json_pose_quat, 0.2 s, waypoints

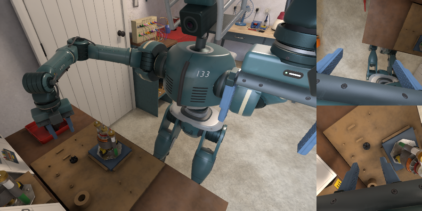R 486 -298 184, -1 -1 -100, -95 31 1, 47. L 380 258 448, 0 0 -100, 0 -100 0, 110. Base. Camera 635 229 640, -65 -45 -61, -58 82 1
{"right": {"position": [0.486, -0.298, 0.184], "rotation": [0.005, 0.589, -0.808, 0.000], "gripper": 0.047}, "left": {"position": [0.380, 0.258, 0.448], "rotation": [0.000, -1.000, 0.000, 0.000], "gripper": 0.110}, "base": [0.000, 0.000, 0.000]}

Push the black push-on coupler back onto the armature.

{"right": {"position": [0.493, -0.300, 0.153], "rotation": [0.000, 0.696, -0.718, 0.000]}}
